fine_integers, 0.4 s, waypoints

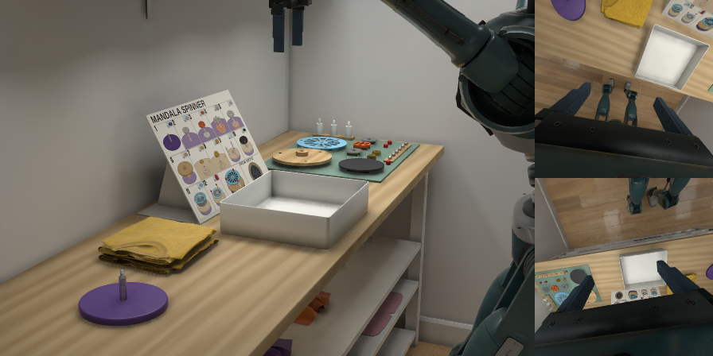R 299 -290 521, 0 0 -100, 0 100 0, 110. L 507 51 478, 0 0 -100, 0 -100 0, 110. Base. Camera -8 1624 668, 32 -91 -28, -94 -34 0
29873,-28986,52108,19,31411,16,11000,50655,5092,47780,31410,-2,17,11000,0,0,0

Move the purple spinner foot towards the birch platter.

29891,-28973,52143,21,31410,11,11000,50642,5097,47781,31412,-3,14,11000,1498,802,637
